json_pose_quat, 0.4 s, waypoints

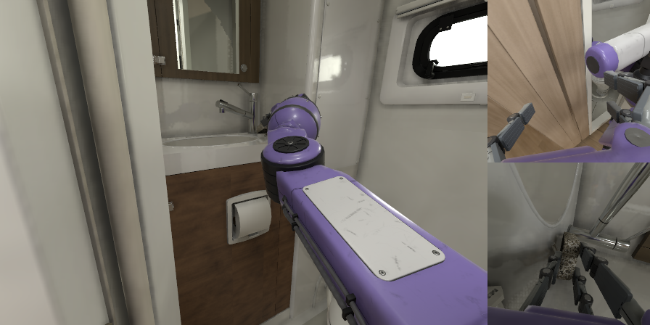R 962 -564 51, 93 -25 -28, 27 -7 96, 28. L 307 226 132, 55 -70 -45, -78 -62 0, 128. Camera 260 -45 128, 84 -47 -26, -48 -88 0
{"right": {"position": [0.962, -0.564, 0.051], "rotation": [0.475, 0.634, 0.488, 0.366], "gripper": 0.028}, "left": {"position": [0.307, 0.226, 0.132], "rotation": [0.228, 0.768, -0.370, 0.470], "gripper": 0.128}}

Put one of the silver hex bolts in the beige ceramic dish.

{"right": {"position": [0.919, -0.549, 0.059], "rotation": [0.439, 0.660, 0.507, 0.339], "gripper": 0.000}, "left": {"position": [0.306, 0.226, 0.132], "rotation": [0.228, 0.768, -0.370, 0.471]}}
